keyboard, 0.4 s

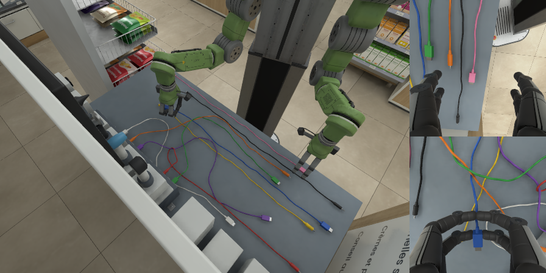R -134 752 584, 0 100 0, -35 0 -94, 0, tips 19 -8 130, 18 4 130, -18 13 130, -18 -14 130. L 396 753 359, 0 100 0, 62 0 79, 126, tips 18 74 147, 18 -74 147, -18 -74 147, -18 74 147. Base. Camera 821, 0 85 52, 100 -1 0

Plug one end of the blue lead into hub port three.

R> s55 q15 index 0 -1 -1
